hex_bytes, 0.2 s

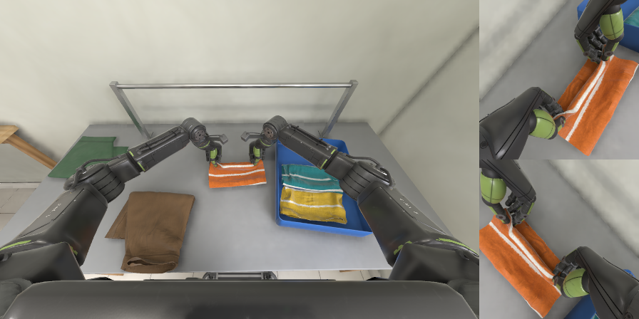R 70 586 434, 0 92 -39, -34 36 87, 0, tips 17 45 122, 22 58 126, 4 54 124, -13 51 122, -28 53 109. L -106 586 426, -1 93 -37, -34 -35 -87, 0, tips 17 -45 121, 20 -58 126, 4 -56 125, -13 -51 122, -28 -54 109. Base. Head 0 52. Camera 652, 0 79 61, 100 0 0

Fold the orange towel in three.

7DF87384482C8097FFFFF8008008008008008008008008008008008008008008007D279483E7D5813805FFF800800800800800800800800800800800800800800800800800800800800
